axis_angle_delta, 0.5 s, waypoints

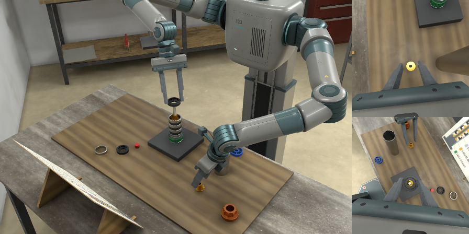R 566 -63 1132, 23 32 -92, 82 -58 1, 51. L 708 174 959, 0 -39 -92, -100 1 0, 49. Base. Camera 1461 748 1913, -60 -54 -58, -65 76 -4

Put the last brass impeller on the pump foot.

right position: 0.0 0.0 -5.5; gripper: 4.1
left position: 0.1 0.0 -2.1; rotation: -0.06 0.07 -1.00 0.5
base: 0.0 0.0 0.0
